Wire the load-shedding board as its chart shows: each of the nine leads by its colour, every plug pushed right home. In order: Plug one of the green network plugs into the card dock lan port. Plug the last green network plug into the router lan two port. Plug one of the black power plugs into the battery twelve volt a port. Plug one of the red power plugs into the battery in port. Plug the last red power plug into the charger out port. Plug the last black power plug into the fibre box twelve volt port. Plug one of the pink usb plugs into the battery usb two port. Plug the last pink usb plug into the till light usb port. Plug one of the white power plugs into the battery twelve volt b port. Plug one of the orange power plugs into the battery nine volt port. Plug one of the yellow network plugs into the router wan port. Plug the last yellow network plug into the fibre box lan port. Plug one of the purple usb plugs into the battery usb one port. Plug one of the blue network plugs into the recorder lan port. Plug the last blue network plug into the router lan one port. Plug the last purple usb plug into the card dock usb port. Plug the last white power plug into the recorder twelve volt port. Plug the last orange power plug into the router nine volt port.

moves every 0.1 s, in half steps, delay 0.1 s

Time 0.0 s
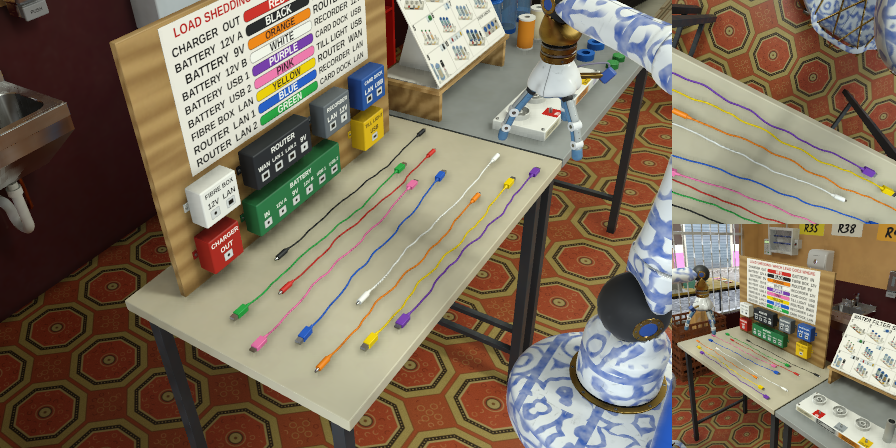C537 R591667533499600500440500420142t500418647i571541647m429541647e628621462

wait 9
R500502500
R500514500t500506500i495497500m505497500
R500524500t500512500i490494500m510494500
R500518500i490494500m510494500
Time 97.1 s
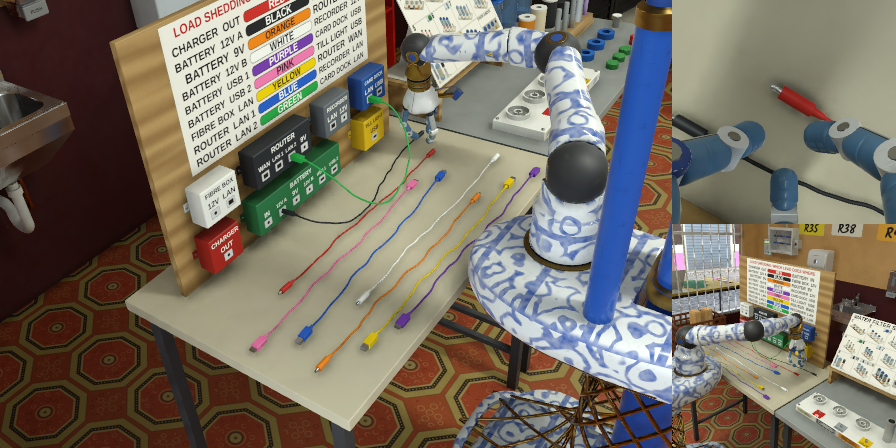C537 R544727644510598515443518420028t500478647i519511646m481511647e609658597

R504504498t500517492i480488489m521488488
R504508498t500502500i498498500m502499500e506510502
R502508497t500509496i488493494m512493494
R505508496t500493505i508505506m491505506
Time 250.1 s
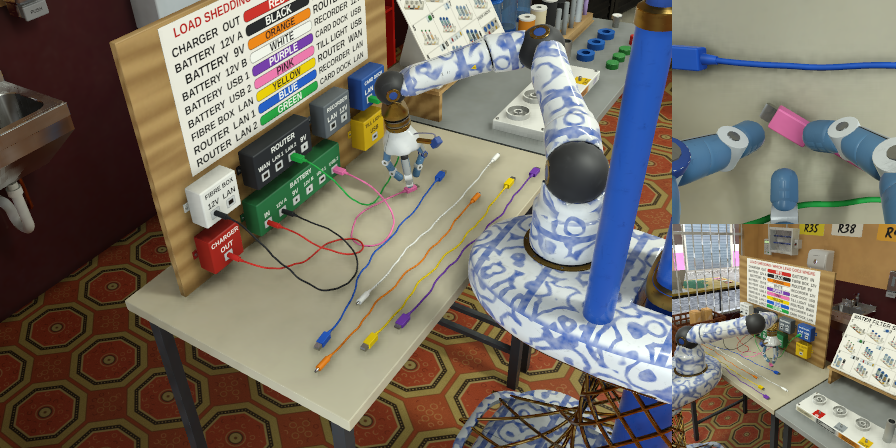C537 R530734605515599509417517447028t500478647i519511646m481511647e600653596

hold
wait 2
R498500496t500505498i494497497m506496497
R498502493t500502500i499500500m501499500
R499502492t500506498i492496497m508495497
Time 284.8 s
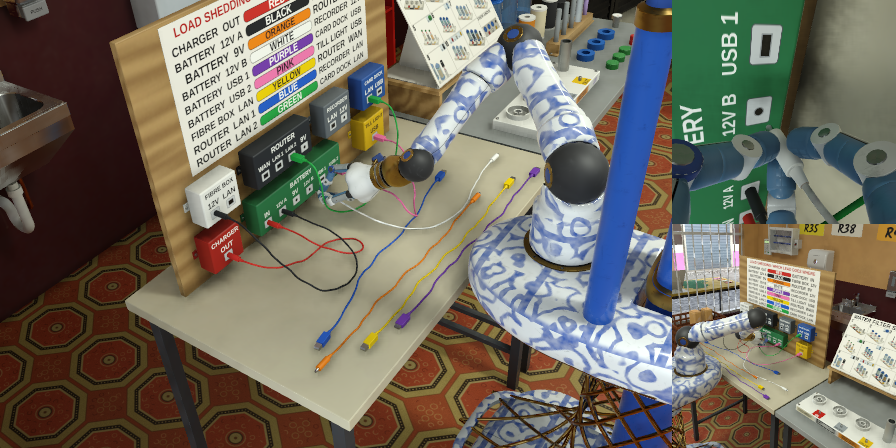C537 R480726581419548535522579443006t500488643i511504645m490504645e588651594

R486500509
R488502506
R492502504
R495500504
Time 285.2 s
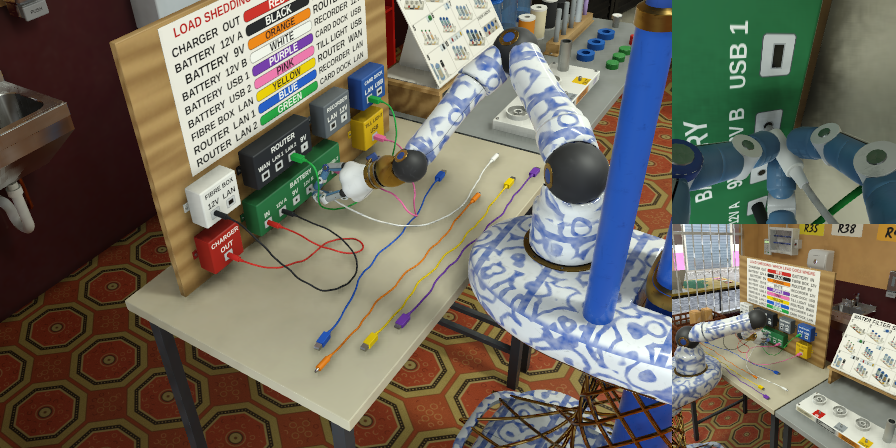C537 R477727583419546536520580444006t500488643i511505645m490504645e586653595

R495500504
hold
hold
R496500502502502501500
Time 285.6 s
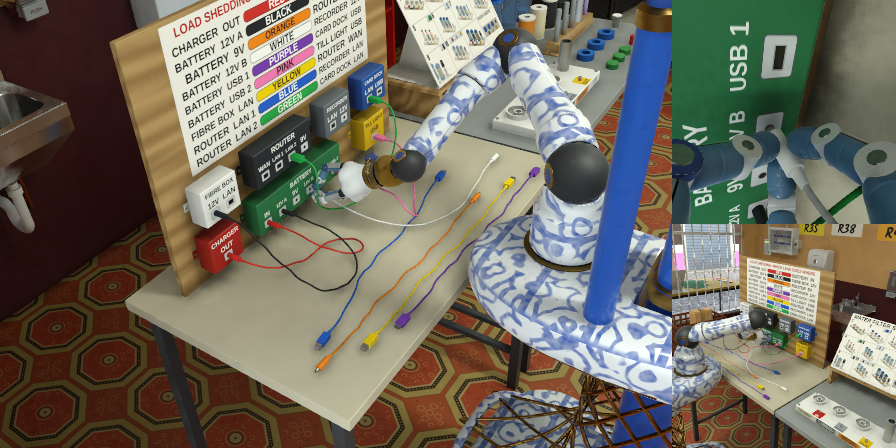C537 R476727583419546536520580444006t500488643i511505645m490504645e586653595

R495500504504502505500
R494500505504502505500
R492500507504504505500
R491500508505504506500
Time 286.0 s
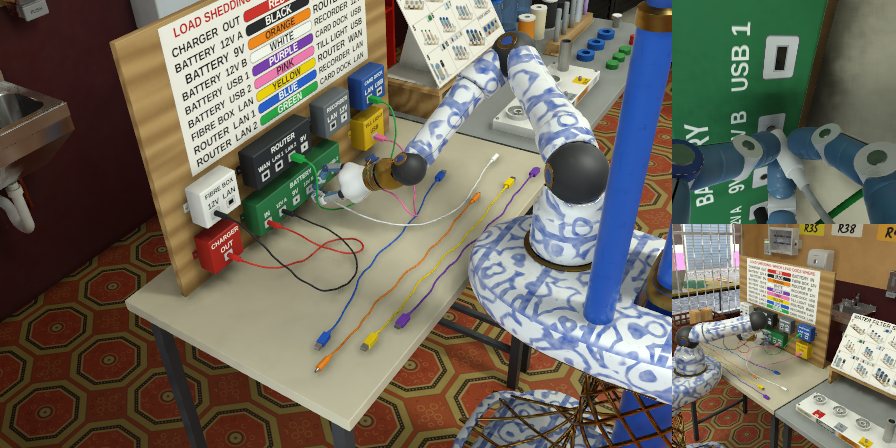C537 R476726583418543538517582445006t500489643i511505645m490504645e585655595

R490500510505504506500
R490498510
R489498511
hold
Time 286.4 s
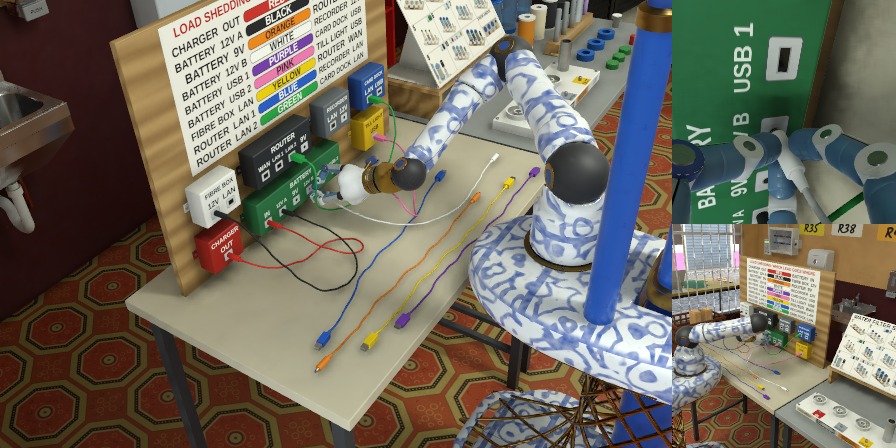C537 R475726583418540540514583446006t500490643i510506645m490504645e584658596

hold
hold
hold
R490500513
hold
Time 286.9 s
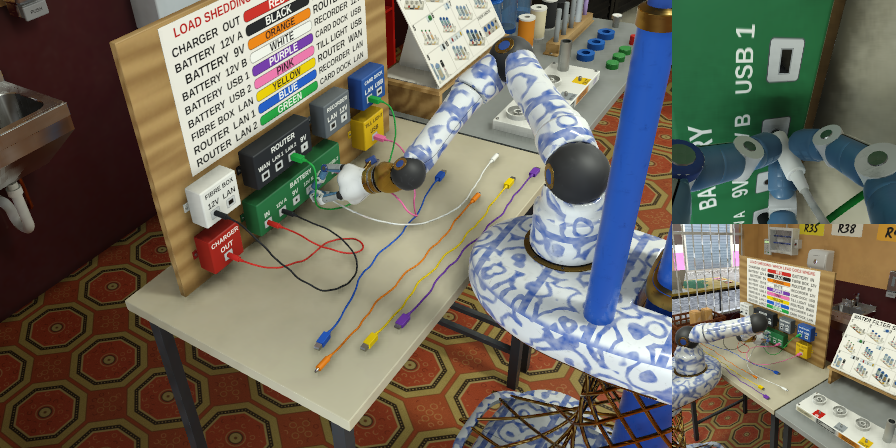C537 R475726584418540540514583446006t500490642i510506645m490505645e584658596

R489498514
R486498515
R486500515
hold
